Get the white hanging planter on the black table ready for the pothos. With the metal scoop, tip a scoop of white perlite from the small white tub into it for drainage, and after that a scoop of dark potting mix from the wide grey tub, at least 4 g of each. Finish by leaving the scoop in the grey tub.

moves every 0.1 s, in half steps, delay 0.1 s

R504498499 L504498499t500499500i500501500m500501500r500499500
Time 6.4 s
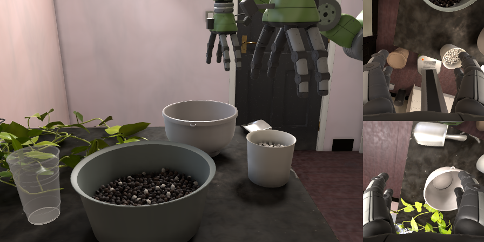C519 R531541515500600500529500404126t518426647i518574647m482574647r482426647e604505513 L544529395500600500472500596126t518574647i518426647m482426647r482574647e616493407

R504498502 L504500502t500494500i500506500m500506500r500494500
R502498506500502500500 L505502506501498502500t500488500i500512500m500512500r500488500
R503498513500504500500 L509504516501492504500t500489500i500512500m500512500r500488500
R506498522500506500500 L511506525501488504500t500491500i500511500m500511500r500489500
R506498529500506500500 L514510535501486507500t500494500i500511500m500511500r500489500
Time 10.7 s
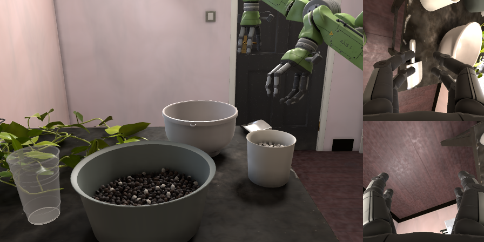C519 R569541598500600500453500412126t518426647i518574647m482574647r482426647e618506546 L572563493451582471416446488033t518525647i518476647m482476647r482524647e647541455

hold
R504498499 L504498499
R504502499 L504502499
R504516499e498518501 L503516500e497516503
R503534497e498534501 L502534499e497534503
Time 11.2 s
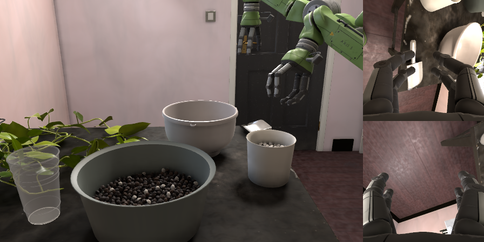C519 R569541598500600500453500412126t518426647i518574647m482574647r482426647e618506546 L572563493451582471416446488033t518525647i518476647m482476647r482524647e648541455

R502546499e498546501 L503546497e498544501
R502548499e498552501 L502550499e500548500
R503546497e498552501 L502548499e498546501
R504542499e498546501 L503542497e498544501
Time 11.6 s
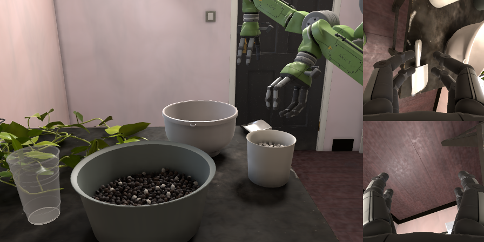C519 R569552598500600500453500412126t518426647i518574647m482574647r482426647e618515545 L572574493451582471416446488033t518525647i518476647m482476647r482524647e648551455

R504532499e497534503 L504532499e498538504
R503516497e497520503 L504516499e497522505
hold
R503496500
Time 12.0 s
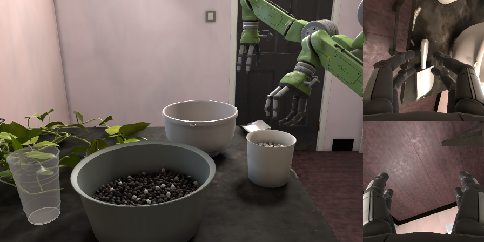C519 R569558598500600499453499412126t518426647i518574647m482574647r482426647e618523545 L572580493451582471417446488033t518525647i518476647m482476647r482524647e648559455

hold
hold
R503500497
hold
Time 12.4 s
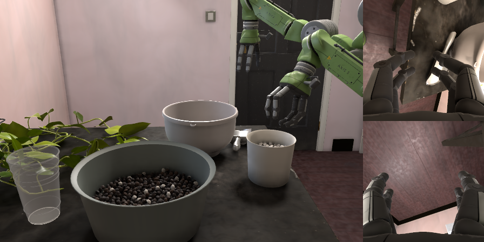C519 R569558598500600500453500412126t518426647i518574647m482574647r482426647e618523546 L572580493451582471416446488033t518525647i518476647m482476647r482524647e648559455

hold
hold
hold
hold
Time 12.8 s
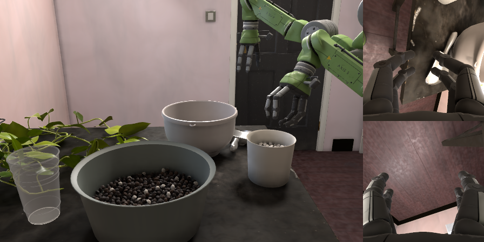C519 R569558598500600500453500412126t518426647i518574647m482574647r482426647e618523546 L572580493451582471416446488033t518525647i518476647m482476647r482524647e648559455

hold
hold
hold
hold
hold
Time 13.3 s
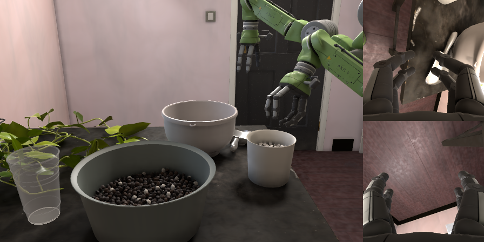C519 R569558598500600500453500412126t518426647i518574647m482574647r482426647e618523546 L572580493451582471416446488033t518525647i518476647m482476647r482524647e648559455

L497500500503504500500t500495500i500506500m500506500r500494500
L492502499504510499500
L483504499506520498500t500495500i500506500m500506500r500494500
L476504500509530498500t500497499i500505498m500505498r500495498
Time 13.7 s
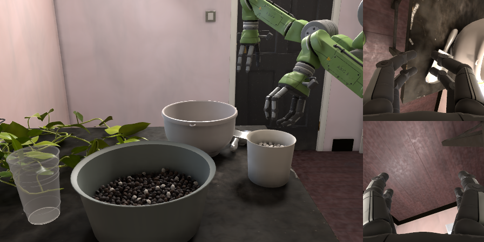C519 R569558598500600500453500412126t518426647i518574647m482574647r482426647e618523546 L571581493450583476415447492024t518520647i518480647m482480647r482520647e647559454

L473506499510534496500t500490497i500514495m500514495r500486495
L470506499510534496500t500498499i500503499m500503499r500497499
L469508501510536496500t500495499i500508498m500508498r500492498
L470508502510534496500t500504502i500493503m500493503r500507503
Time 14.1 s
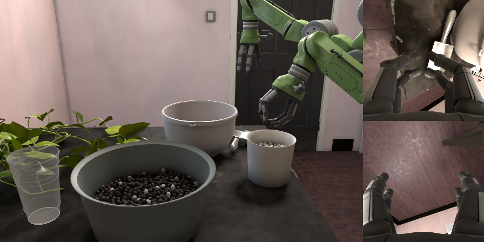C519 R569558598500600500453500412126t518426647i518574647m482574647r482426647e618523546 L564582494449586494414450510009t518514645i518489644m482489644r482511644e646563450

L472514501510530496500
L473520502510526499500i500493502m500493502r500507502
L476530502506516500500
L481536503503506500500
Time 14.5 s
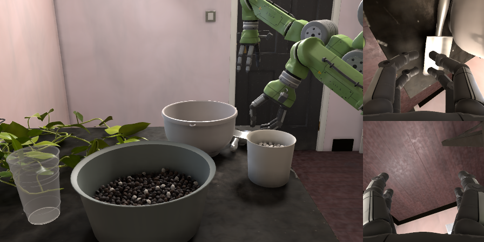C519 R569558598500600500453500412126t518426647i518574647m482574647r482426647e618523546 L557587495452587511417451525018t518517647i518483647m482483647r482517647e642565446

L486534502
L489526502
L493516501
L497508500
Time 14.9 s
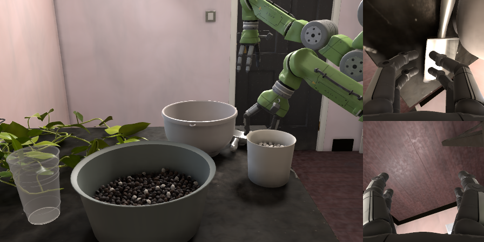C519 R569558598500600500453500412126t518426647i518574647m482574647r482426647e618523546 L553594496452587512417451526019t518517647i518483647m482483647r482517647e641566445

hold
hold
Lt500497500i500503500m500503500r500497500
L502498499t500495500i500505500m500505500r500495500
Lt500495500
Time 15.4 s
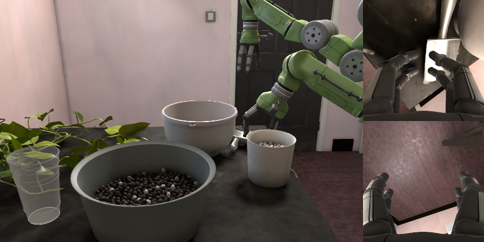C519 R569558598500600500453500412126t518426647i518574647m482574647r482426647e618523546 L553594496452587512417451525016t518516647i518484647m482484647r482516647e641567445

Lt500495500i500505500m500505500r500495500
Lt500495500i500505500m500505500r500495500
Lt500495500i500505500m500505500r500495500
Lt500495500i500505500m500505500r500495500
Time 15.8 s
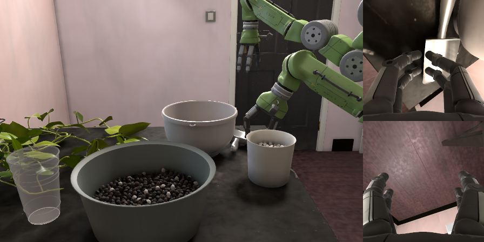C519 R569558598500600500453500412126t518426647i518574647m482574647r482426647e618523546 L553594496452587512417451525004t518509647i518490647m482490647r482510647e641566445

Lt500495500i500505500m500505500r500495500
Lt500495498i500507497m500507497r500493497
Lt500485492i500521488m500521488r500480489
Lt500476485i500533477m500533477r500468478
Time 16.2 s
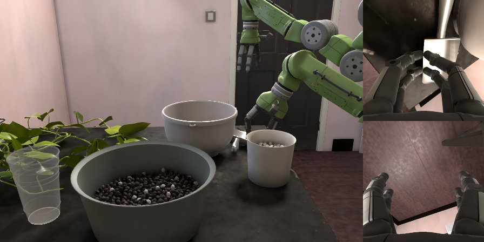C519 R569558598500600500453500412126t518426647i518574647m482574647r482426647e618523546 L553594496452587512417451525000t518507647i518493647m482493647r482506646e641566445

Lt500474482i500535474m500535474r500466475
Lt500475483i500534475m500534475r500467476
Lt500476484m500534476
L506496498499498496500i500534476
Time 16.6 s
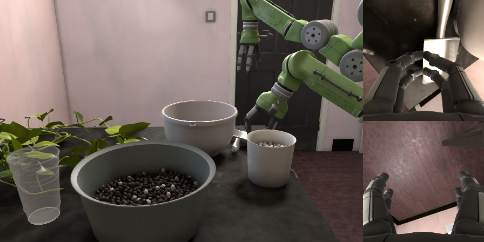C519 R569558598500600500453500412126t518426647i518574647m482574647r482426647e618523546 L553594496452587512417451526000t518505645i518494645m482494645r482505645e641566445

L510494496498494489500r500468477
L515492495496488480500
L519490494493484474500
L522488494494484471500
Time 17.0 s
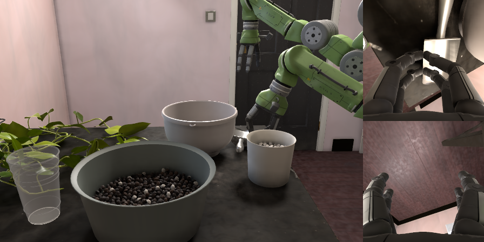C519 R569558598500600500453500412126t518426647i518574647m482574647r482426647e618523546 L555593495461592507411461521000t518505645i518494645m482494645r482505645e638563447

L522488494495484470500
L520488493497482469500
L520488493498482470500
L516490494499488477500
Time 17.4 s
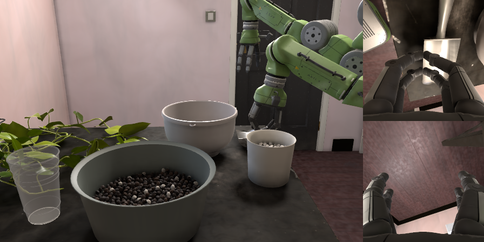C519 R569558598500600500453500412126t518426647i518574647m482574647r482426647e618523546 L560591494482598500402483510000t518505645i518494645m482494645r482505645e631554451

L512494495498492486500t500481489i500527483m500527483r500475484
L507496496499496493500t500493497i500510496m500510496r500491496
Lt500501500i500499500m500499500r500501500
Lt500501500m500499500
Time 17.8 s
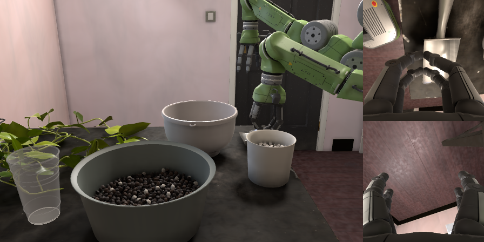C519 R569558598500600500453500412126t518426647i518574647m482574647r482426647e618523546 L562591493492600498400492505000t518506646i518494646m482494646r482506645e628549452

Lt500501500i500499500m500499500r500501500
Lt500502499i500499499m500499499r500501499
Lt500506500i500495500m500495500r500505500
Lt500509500i500491500m500492500r500509500
Lt500507501i500493501r500508501
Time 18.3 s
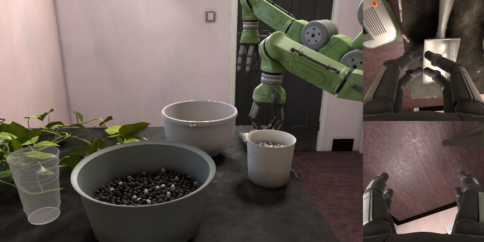C519 R569558598500600500453500412126t518426647i518574647m482574647r482426647e618523546 L562591493492600498400492505003t518510646i518491646m482491646r482508645e628549452

hold
Lt500503501i500497501m500496501r500504501
L504492499t500508500i500492500m500492500r500508500
L504482499t500508500i500491500m500492500r500508500
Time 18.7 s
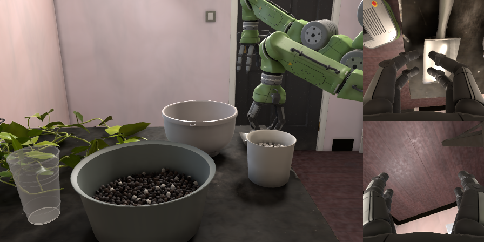C519 R569558598500600500453500412126t518426647i518574647m482574647r482426647e618523546 L562591494492600498400492505017t518517647i518484647m482484646r482516646e628549452

L505472496500500503500
L505466490500500506500
L507468481495500512500i500499500
L505478469491498521500
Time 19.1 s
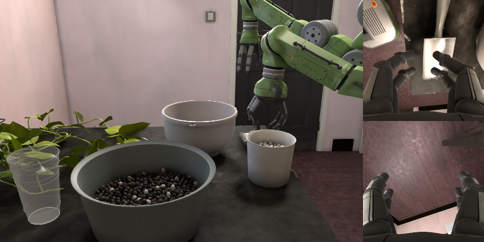C519 R569558598500600500453500412126t518426647i518574647m482574647r482426647e618523546 L562585493490599498401490505033t518525647i518475647m482476646r482524646e629548452

L503486461491498526500r500501500
L503490455491498529500
L503492452491498532500
L502492453489498533500
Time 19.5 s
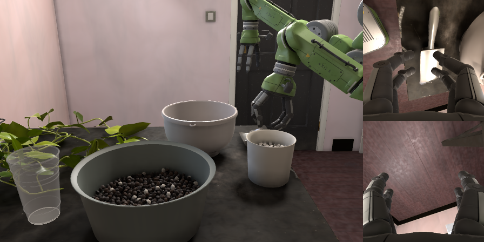C519 R569558598500600499453500412126t518426647i518574647m482574647r482426647e618523546 L562582485471595492404472505033t518525647i518475647m482476646r482525646e636554448

L502492456489498530500
L503494461491498526500
L502496472493498519500
L501498483495500512500
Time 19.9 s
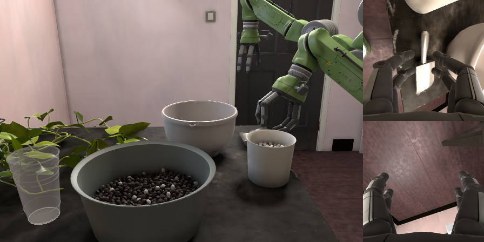C519 R569558598500600499453500412126t518426647i518574647m482574647r482426647e618523546 L561580475450586485413451507033t518525647i518475647m482476646r482525646e646563442

L502498490497500505500
hold
hold
hold
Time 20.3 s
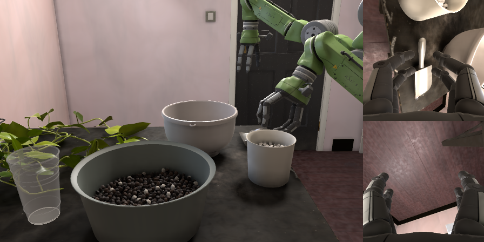C519 R569558598500600500453500412126t518426647i518574647m482574647r482426647e618523546 L561579473446582483416446508033t518525647i518475647m482476646r482525646e648565441

L499506498
L495516497
L488530492499500498500
L481540490500500497500
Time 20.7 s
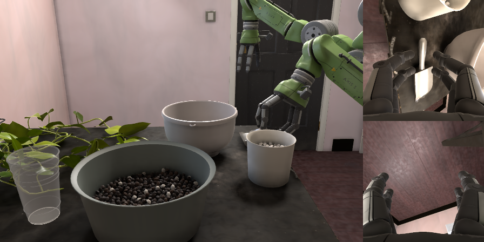C519 R569558598500600500453500412126t518426647i518574647m482574647r482426647e618523546 L560582472446583483416447508033t518525647i518475647m482476646r482525646e648565441

L480538489
L484532490
L489526494500500500500
L492522494
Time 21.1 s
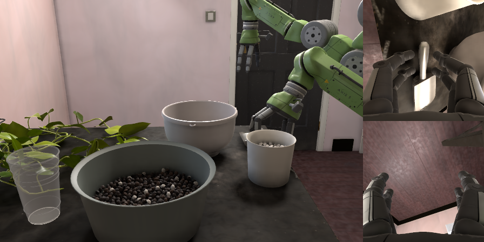C519 R569558598500600500453500412126t518426647i518574647m482574647r482426647e618523546 L555590471447583483415448508033t518525647i518475647m482476646r482525646e646567440

L495514497
L499508498
hold
hold
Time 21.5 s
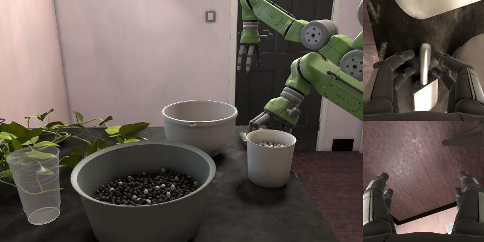C519 R569558598500600500453500412126t518426647i518574647m482574647r482426647e618523546 L554594470448583483415448508033t518525647i518475647m482476646r482525646e646568440

L502498499t500497500i500503500m500502500r500498500
Lt500495500i500505500m500504500r500496500
Lt500495500i500505500r500496500
Lt500495500i500505500m500504500r500496500
Lt500495500i500505500m500504500r500496500
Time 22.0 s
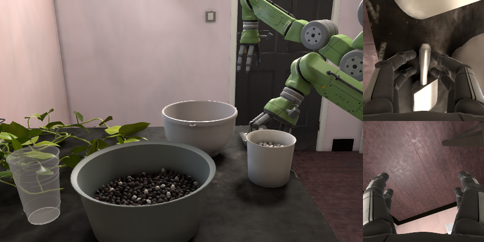C519 R569558598500600500453500412126t518426647i518574647m482574647r482426647e618523546 L553594470447583483415448508025t518521647i518479647m482479646r482522646e646568440

Lt500495500i500505500m500504500r500496500
Lt500499500i500505500m500504500r500496500
Li500500499m500504500r500496500
Li500500499m500504500r500496500
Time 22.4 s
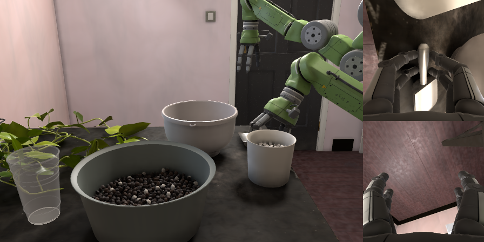C519 R569558598500600500453500412126t518426647i518574647m482574647r482426647e618523546 L553593470447583483415448508019t518517647i518482647m482483646r482518646e646568440

Lm500504500r500496500
Lt500497499i500502500m500501500r500499500
Lt500487495i500517494m500515494r500485494
Lt500477489i500531484m500529484r500471484
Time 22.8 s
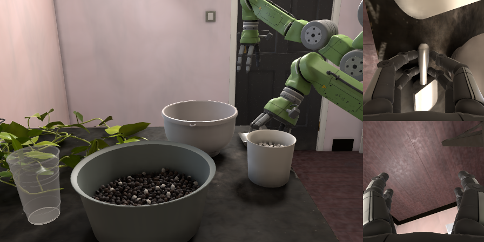C519 R569558598500600500453500412126t518426647i518574647m482574647r482426647e618523546 L553593470447583483415448508019t518517647i518482647m482485647r482515647e646568440

Lt500472485i500539477m500538476r500463477
Lr500465478
hold
Lm500536477r500466479
Lt500474486
hold
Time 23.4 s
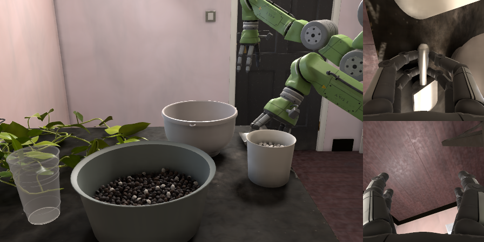C519 R569558598500600500453500412126t518426647i518574647m482574647r482426647e618523546 L553594470448583482415448508015t519515646i518484646m482487646r482513645e646568440

hold
L503492497
L504484499
L506468498
L507452496498500501500
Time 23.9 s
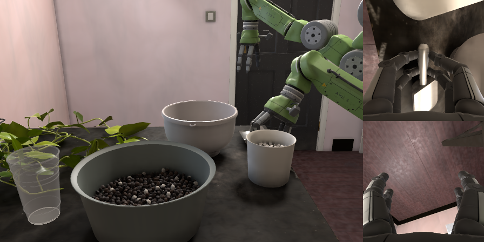C519 R569558598500600500453500412126t518426647i518574647m482574647r482426647e618523546 L554591470447583482415448508015t519515646i518484646m482487646r482513645e646568440

L508434491491502502500
L507418483487502503500
L506404476484502503500
L508398472481502503500
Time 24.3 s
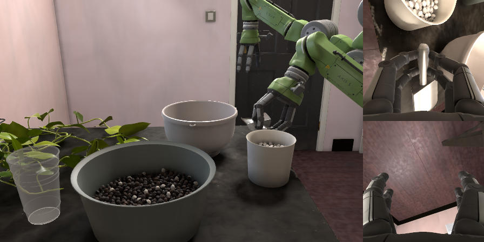C519 R569558598500600500453500412126t518426647i518574647m482574647r482426647e618523546 L555576467445581477416447513015t519515646i518484646m482487646r482513645e644563441

L508394472480502504500
L508394472480504504500
L506396471477504504500
L505402469476502505500
